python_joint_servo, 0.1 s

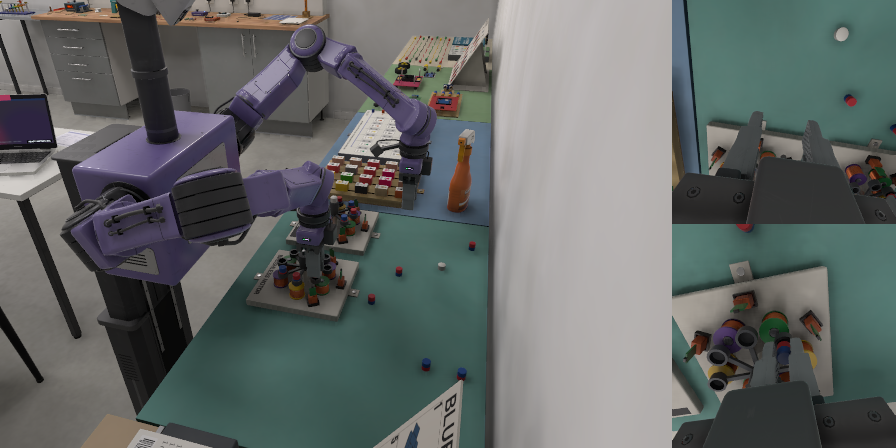R joints 118 16 67 114 -46 -80 111, 362 10 86, 0 0 -100, 0 -100 0, 15. L joints 143 34 28 96 -25 -79 51, 529 266 146, 0 0 -100, 0 -100 0, 44. Torso joints 787. Base. Camera 638 -798 732, -23 82 -53, 96 27 -1
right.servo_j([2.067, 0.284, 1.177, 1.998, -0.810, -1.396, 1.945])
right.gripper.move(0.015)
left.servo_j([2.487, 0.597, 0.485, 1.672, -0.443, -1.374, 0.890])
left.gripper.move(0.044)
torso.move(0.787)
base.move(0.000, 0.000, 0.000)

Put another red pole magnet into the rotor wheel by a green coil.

right.servo_j([2.054, 0.282, 1.168, 2.001, -0.836, -1.378, 1.946])
right.gripper.move(0.000)
